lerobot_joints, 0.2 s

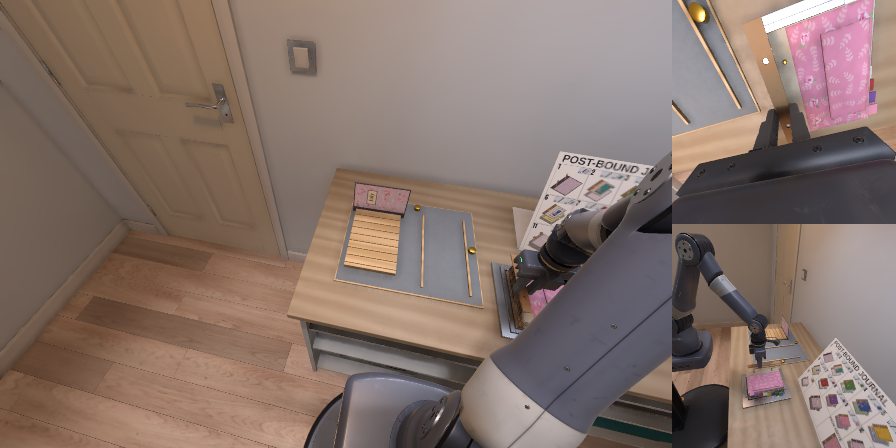R joints 29 37 96 0 47 -29, 431 -206 99, 1 0 -100, 1 -100 0, 19. Torso joints 511. Base. Camera 16 170 731, 62 14 -77, 22 -97 0
{"j1.pos": 29.0, "j2.pos": 37.2, "j3.pos": 95.7, "j4.pos": -0.1, "j5.pos": 46.7, "j6.pos": -29.3, "grip.pos": 17, "t1.pos": 510.5, "forward.pos": 0.0, "left.pos": 0.0, "turn_left.pos": 0.0}

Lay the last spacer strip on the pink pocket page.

{"j1.pos": 31.8, "j2.pos": 37.7, "j3.pos": 95.5, "j4.pos": 0.4, "j5.pos": 46.1, "j6.pos": -32.0, "grip.pos": 0, "t1.pos": 510.5, "forward.pos": 0.0, "left.pos": -0.1, "turn_left.pos": 0.0}
